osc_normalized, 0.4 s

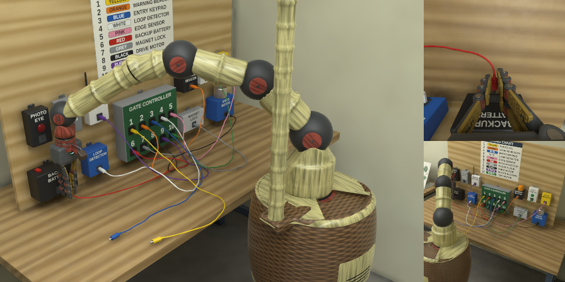R 576 550 842, 6 2 -100, -26 97 0, 12. Base. Camera -887 1087 1733, 71 -55 -43, -61 -79 0

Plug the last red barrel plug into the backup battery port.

[0.080, 0.023, -0.040, 0.003, -0.003, -0.069, 1.00, 0.000, 0.000, 0.000]
